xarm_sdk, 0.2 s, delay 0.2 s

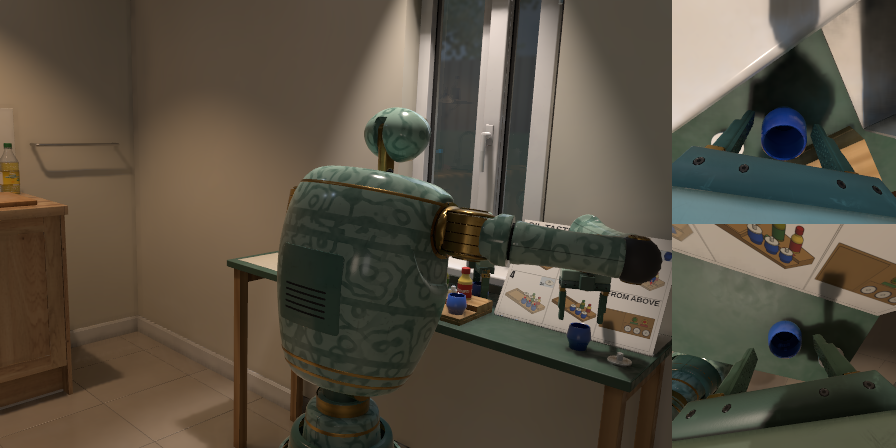R 471 -356 862, 0 0 -100, 49 -87 0, 78. L 630 6 811, 1 0 -100, -72 -70 -1, 79. Base. Camera -964 -848 1314, 72 67 -17, 68 -73 3
right.set_servo_cartesian([471.1, -355.8, 861.9, -179.8, -0.1, 29.0])
right.set_gripper_position(605)
left.set_servo_cartesian([629.8, 6.3, 811.3, -179.7, -0.3, -45.7])
left.set_gripper_position(610)
base.move(0.0, 0.0, 0.0)

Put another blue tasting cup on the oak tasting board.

right.set_servo_cartesian([471.0, -355.9, 861.8, -179.8, 0.0, 29.0])
left.set_servo_cartesian([629.4, 6.5, 811.6, -179.7, -0.3, -45.7])
left.set_gripper_position(421)
